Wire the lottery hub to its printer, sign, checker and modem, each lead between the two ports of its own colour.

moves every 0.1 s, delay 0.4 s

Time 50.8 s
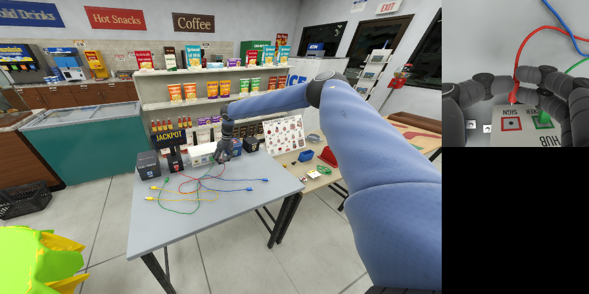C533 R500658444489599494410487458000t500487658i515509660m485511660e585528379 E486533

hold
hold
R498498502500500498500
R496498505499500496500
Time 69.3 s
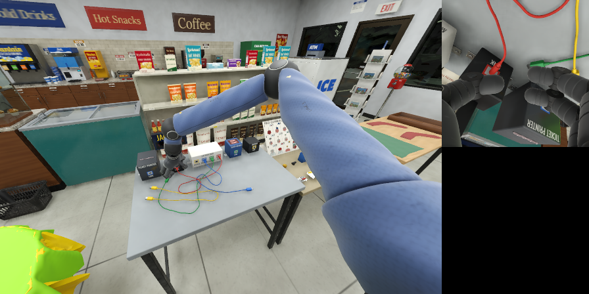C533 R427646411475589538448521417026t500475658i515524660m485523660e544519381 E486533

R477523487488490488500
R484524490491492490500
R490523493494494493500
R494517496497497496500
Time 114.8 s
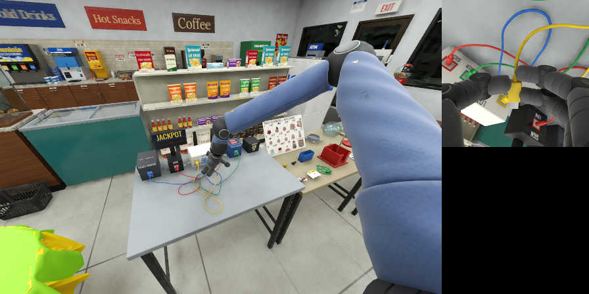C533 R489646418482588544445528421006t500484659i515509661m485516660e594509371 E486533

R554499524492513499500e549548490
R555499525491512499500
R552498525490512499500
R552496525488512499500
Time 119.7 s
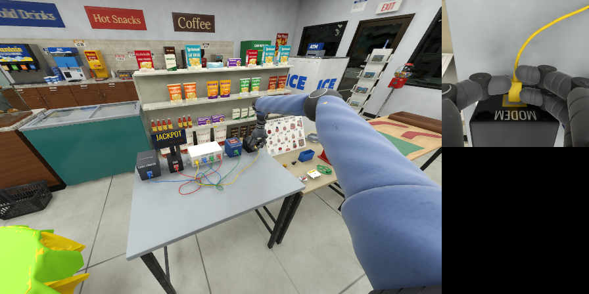C533 R565658483497600496407496463006t500484659i515509661m485516660e588541380 E486533

R500495496t500490501i500515499m500507500
R501491495t500490501i500514500m500507500
R500482493t500496499i500506500m500504500
R497476489501500500500t500500499m500501500
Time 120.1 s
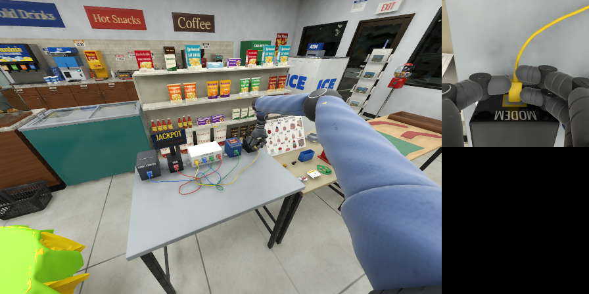C533 R565658483497600496407496463008t500483658i515510660m485517660e588541380 E486533

R490475485506500499500e531487488
R483475482511500499500e546490482
R474480480516500500500e552501479
R464488480519499501500e548508479
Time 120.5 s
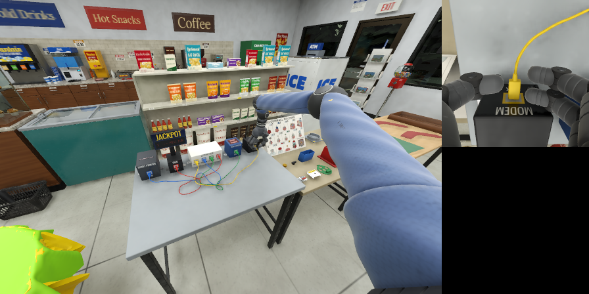C533 R565652480497600497407496463027t500474658i515524660m485524660e593536378 E486533

R456495480520499502500e539513482
R452497481520499503500e528513487
R451498480518499504500e516511493
R449498479514499505500e506509498
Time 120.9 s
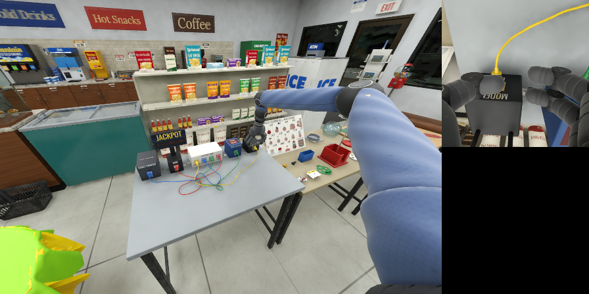C533 R554645474498598519407506463026t500475658i515524660m485524660e615534370 E486533

R448499479507499505500e493506505
R448499480501498505500e482504511
R447498482494498503500
R449498483487499501500e457495520
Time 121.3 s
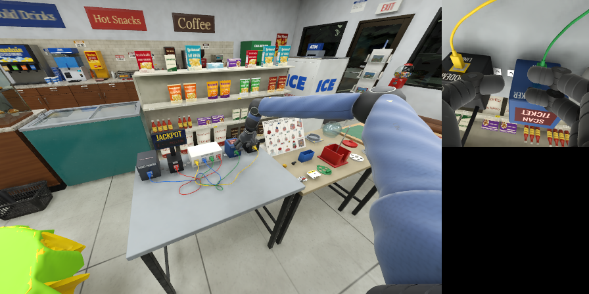C533 R536644467495591542407511464026t500475658i515524660m485524660e622536366 E486533

R450497484483499500500e445487522
R453497485481500498500
R456500486480500496500
R460503487481500496500
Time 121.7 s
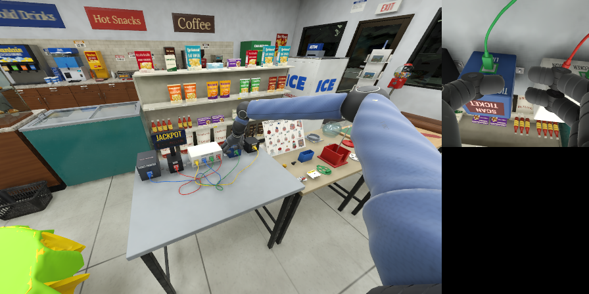C533 R511644458489592537408504462026t500475658i515524660m485524660e609536373 E486533

R467508488484500496500e439502514
R475512491488500497500e447497509
R483511493493500498500e464499505
R490509495
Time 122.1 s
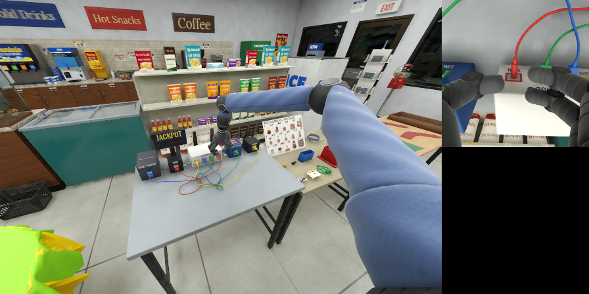C533 R494644453492599513408498461026t500475658i515524660m485524660e590533379 E486533

R496505497
hold
hold
hold
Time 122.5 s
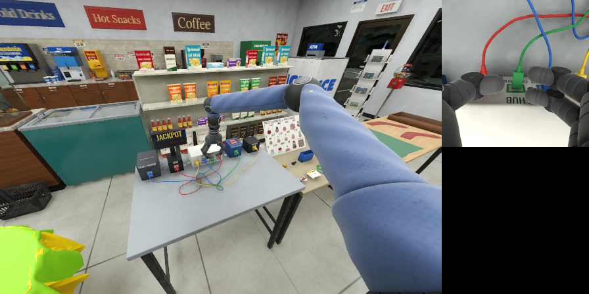C533 R485650449496600498408496462026t500475658i515524660m485524660e569532383 E486533

hold
hold
R499498498
hold
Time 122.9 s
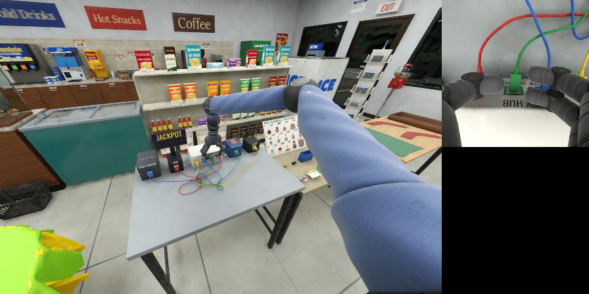C533 R484651449496600498408496462026t500475658i515524660m485524660e568533383 E486533

hold
R499501499
R499505499
R499510500
R499512500
R498510499
R498508499
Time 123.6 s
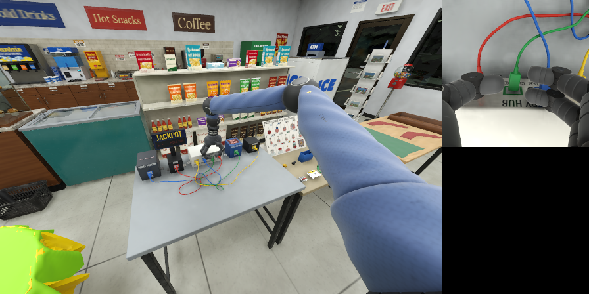C533 R484651449496600498408496462026t500475658i515524660m485524660e568533383 E486533

R499505499
R500502499
R499500499
hold
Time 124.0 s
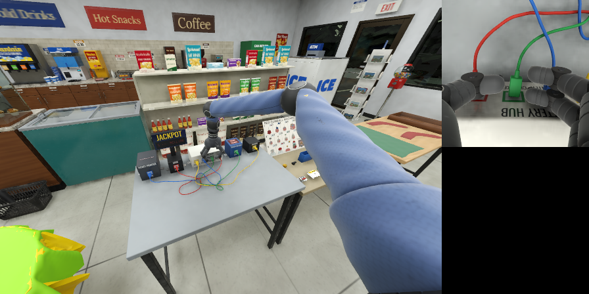C533 R484656449496600498408496462026t500475658i515524660m485524660e567536384 E486533

hold
Rt500500501
Rt500504500i500496500m500496500
Rt500505500i500495500m500495500
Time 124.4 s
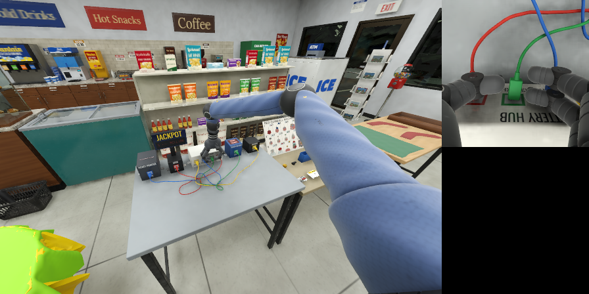C533 R483658449496600498408496462026t500475658i515524660m485524660e567537384 E486533

Rm500495500
Rt500503500i500495500m500495500
Rt500502500i500495500m500495500
Rt500503500m500495500
Rt500503500i500495500m500499500
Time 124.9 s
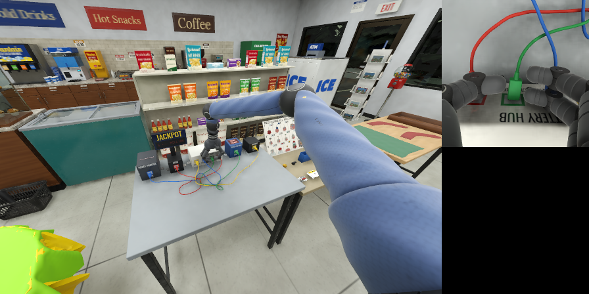C533 R483658449496600499408496462020t500478658i515521660m485521660e567538384 E486533

R500499499t500504500i500495500
Rt500498500i500495500m500501499
Ri500495500
Rt500503498i500498499m500496498
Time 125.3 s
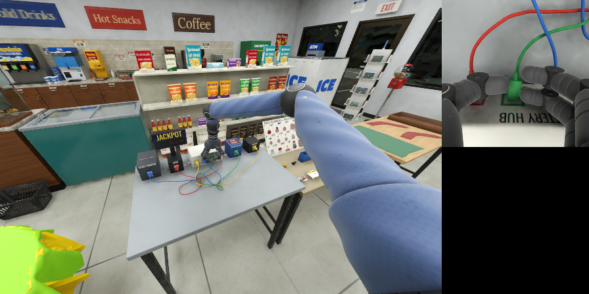C533 R483658449496600498408496462012t500481658i515516660m485517660e567538384 E486533

hold
hold
Rt500503499i500499499
hold
